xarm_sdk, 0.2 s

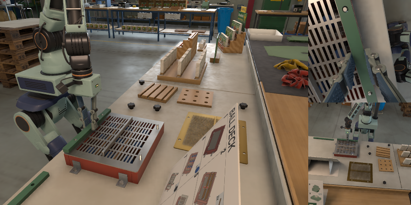R 342 -228 78, 0 -1 -100, -100 -1 0, 21. Base. Camera 767 -768 500, -28 84 -46, 95 32 0
arm.set_servo_cartesian([342.2, -228.0, 78.4, 179.7, -0.6, -89.5])
arm.set_gripper_position(132)
base.move(0.0, 0.0, 0.0)

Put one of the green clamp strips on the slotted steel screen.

arm.set_servo_cartesian([342.2, -228.0, 72.3, 179.8, -0.7, -89.5])
arm.set_gripper_position(1)
